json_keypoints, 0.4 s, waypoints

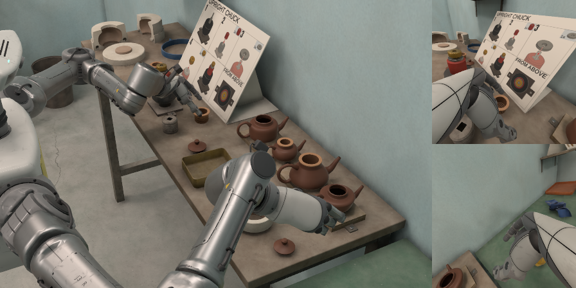R 611 -401 1032, 66 35 -67, 48 -88 1, 37, tips 13 14 134, 16 87 136, 7 47 80, -11 43 71. L 623 260 939, 61 -25 -76, -35 -94 3, 52, tips 11 -4 134, 17 -97 136, 7 -47 80, -11 -43 71. Base. Camera 81 -1075 1766, 34 76 -56, 91 -42 -3
{"right": {"points": [532.4, -443.3, 1112.5, 597.4, -376.1, 1032.1, 624.7, -426.4, 1032.5], "thumb": [12.5, 13.5, 133.9], "index": [15.9, 87.4, 135.7], "middle": [7.0, 46.6, 79.7], "ring": [-10.6, 43.3, 71.0]}, "left": {"points": [550.4, 289.8, 1029.7, 610.4, 226.1, 940.0, 635.7, 293.4, 938.0], "thumb": [11.0, -4.2, 133.6], "index": [16.8, -97.4, 135.8], "middle": [6.8, -47.2, 80.2], "ring": [-10.6, -43.3, 71.3]}, "base": [0.0, 0.0, 0.000]}

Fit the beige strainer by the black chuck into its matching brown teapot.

{"right": {"points": [532.8, -443.1, 1112.7, 597.8, -376.0, 1032.1, 625.1, -426.4, 1032.6], "thumb": [12.0, 13.2, 133.9], "index": [15.9, 87.6, 135.7], "middle": [7.0, 46.6, 79.8], "ring": [-10.6, 43.2, 70.5]}, "left": {"points": [534.9, 336.2, 1016.0, 599.2, 279.3, 924.7, 618.0, 348.9, 923.1], "thumb": [11.3, -4.0, 133.7], "index": [16.8, -97.5, 135.8], "middle": [6.8, -47.2, 80.3], "ring": [-10.6, -43.9, 71.2]}}
